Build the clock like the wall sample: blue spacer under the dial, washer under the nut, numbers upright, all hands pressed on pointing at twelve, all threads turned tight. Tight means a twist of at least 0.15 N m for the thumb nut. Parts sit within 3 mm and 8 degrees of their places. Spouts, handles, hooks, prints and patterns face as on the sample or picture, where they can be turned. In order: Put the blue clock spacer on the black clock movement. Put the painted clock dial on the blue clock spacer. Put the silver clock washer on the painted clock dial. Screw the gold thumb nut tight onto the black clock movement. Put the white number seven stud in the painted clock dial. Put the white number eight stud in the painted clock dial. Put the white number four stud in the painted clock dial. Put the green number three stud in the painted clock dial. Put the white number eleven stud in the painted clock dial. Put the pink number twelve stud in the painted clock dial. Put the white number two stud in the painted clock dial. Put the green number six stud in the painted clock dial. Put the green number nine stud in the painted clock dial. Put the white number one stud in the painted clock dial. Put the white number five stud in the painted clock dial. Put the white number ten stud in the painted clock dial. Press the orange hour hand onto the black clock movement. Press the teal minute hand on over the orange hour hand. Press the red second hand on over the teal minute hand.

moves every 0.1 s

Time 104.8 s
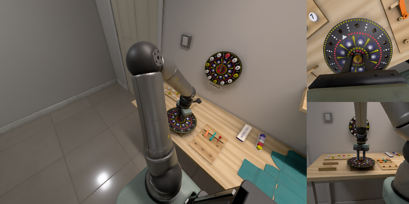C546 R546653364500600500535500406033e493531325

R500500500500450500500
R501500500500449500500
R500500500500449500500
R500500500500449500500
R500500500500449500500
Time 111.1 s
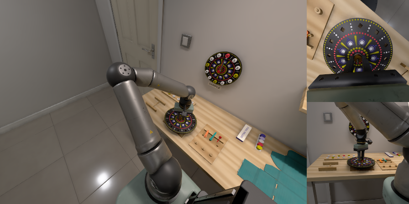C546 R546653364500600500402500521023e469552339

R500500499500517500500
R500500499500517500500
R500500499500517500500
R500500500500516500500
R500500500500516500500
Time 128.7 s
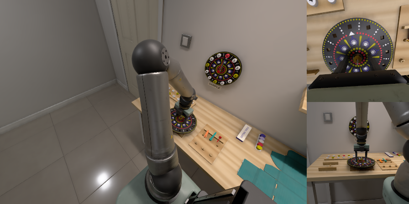C546 R546654364500600500563500423060e497530324

R500502500500497500500
R500502500500497500500
hold
R500501500
R500495500
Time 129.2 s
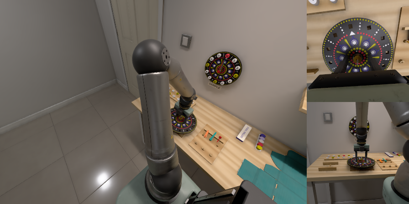C546 R546654363500600500565500424060e497530324

R500489500
R500491500
hold
hold
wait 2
R500500500500500500475
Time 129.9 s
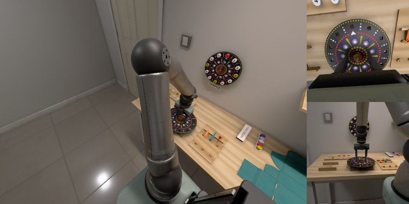C546 R546651363500600500566500424060e497529322

hold
hold
hold
R500502500500506500500
R500506501500518500500
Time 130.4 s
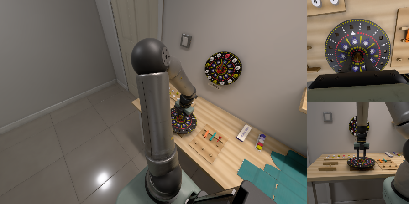C546 R546651364500600500563500422035e496529322

R500507501500519500500
R500504500500510500500
R500501499500502500465
hold
hold
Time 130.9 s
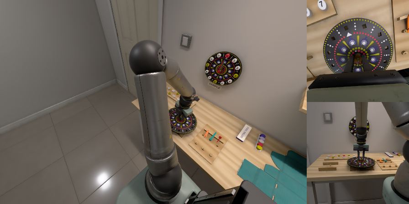C546 R546653364500600500548500412023e495531324

hold
hold
hold
R500500500500508500504
R500500500500516500500
R500500500500519500500
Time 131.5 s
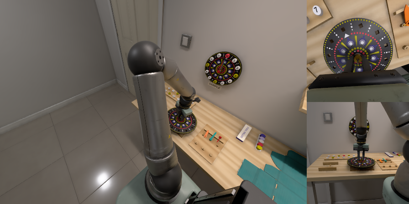C546 R546653364500600500537500407023e493531325

R500500500500519500500
R500500500500518500500e490506505
R500500500500518500500
R500500500500519500500
R500500500500518500500
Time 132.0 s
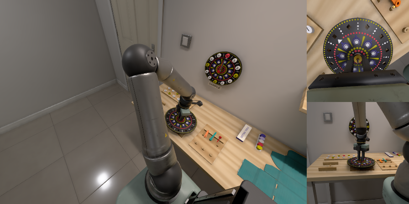C546 R546653364500600500499500400023e489534328

R500500500500518500500
R500500500500519500500
R500500499500519500500
R500500499500518500500
R500500499500519500500
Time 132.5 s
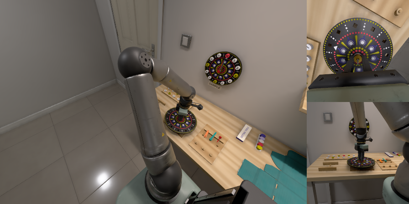C546 R546653364500600500465500406023e485536330

R500500499500518500500
R500500499500511500500
hold
R500500499500502500500
hold
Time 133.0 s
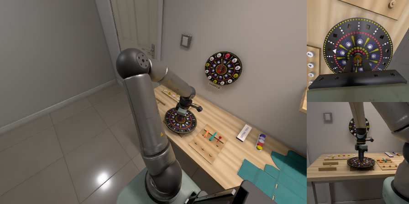C546 R546653364500600501453500412023e483538331

hold
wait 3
R501500499499494500490
R501500499499486500500
R500500500500483500500e504497497
R500500500500482500500
